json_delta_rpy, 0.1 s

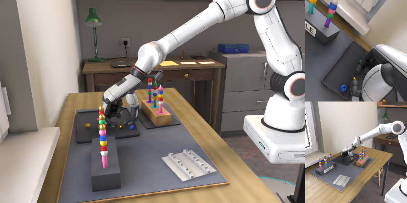R 726 98 20, 0 0 -100, 95 30 0, 7, tips 25 46 154, 25 87 156, 9 62 105, -14 57 94, -30 55 84. Base. Camera 623 981 427, -2 -94 -33, -100 2 0

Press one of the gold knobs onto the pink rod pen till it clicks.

{"arm": {"position": {"x": -0.3, "y": -0.1, "z": -1.0}}}
